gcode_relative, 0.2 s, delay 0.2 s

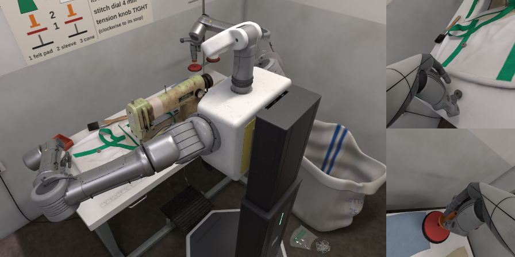R 743 -505 940, 0 0 -100, 73 -69 0, 5, tips 17 39 134, 26 60 135, 6 60 135, -11 47 60. L 645 438 798, 0 0 -100, -69 73 0, 17, tips 16 -27 122, 18 -74 123, 7 -47 80, -11 -43 71. Base. Camera -370 647 1776, 53 -53 -66, -73 -68 -4

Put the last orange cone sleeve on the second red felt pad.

T1 G91 G1 X0.0 Y-0.6 Z-11.6 A0.0 B0.0 C0.0 S0.0
T1 M100 (thumb) 1.0 -1.5 -0.3
T1 M100 (index) 0.7 1.2 -0.6
T2 G91 G1 X0.0 Y0.0 Z0.0 A0.0 B0.0 C0.0 S17.1
